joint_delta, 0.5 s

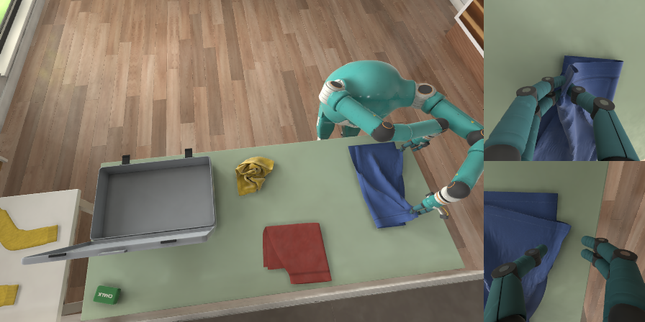R joints 138 2 -80 80 102 -84 6, 302 237 66, 1 0 -100, -20 98 0, 52, tips 0 -35 145, 12 34 147, -12 34 147. L joints 122 61 -86 76 -75 71 -39, 661 162 82, 17 -21 -96, 16 -96 24, 0, tips 0 8 146, 12 -6 147, -12 -4 147. Torso joints 340. Base. Camera 953 -679 1269, -42 -1 -91, -3 100 0

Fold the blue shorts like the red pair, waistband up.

R499489497492498505532499t500500500i500500500m500500500 L498502501503498495499500t500471481i500523487m500523486 B500500500
